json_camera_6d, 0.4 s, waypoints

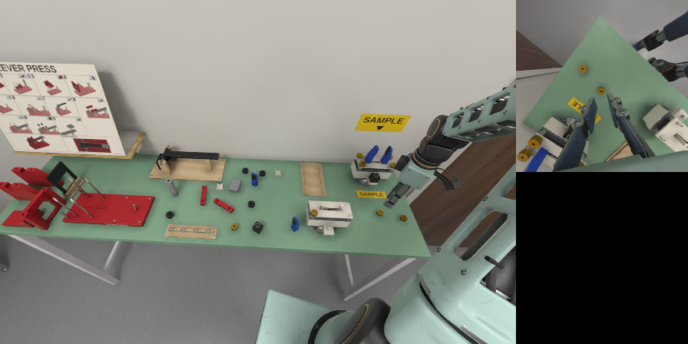R 438 88 717, -1 64 77, -62 60 -51, 26. Base. Camera 712, 0 -64 -77
{"arm": {"position": [0.438, 0.088, 0.717], "rotation": [0.786, 0.477, -0.394, -0.619, 0.600, -0.508], "gripper": 0.026}, "base": [0.000, 0.000, 0.000]}

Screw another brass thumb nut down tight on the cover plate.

{"arm": {"position": [0.440, 0.105, 0.737], "rotation": [0.790, 0.472, -0.392, -0.613, 0.610, -0.502], "gripper": 0.026}, "base": [0.001, 0.000, 0.000]}
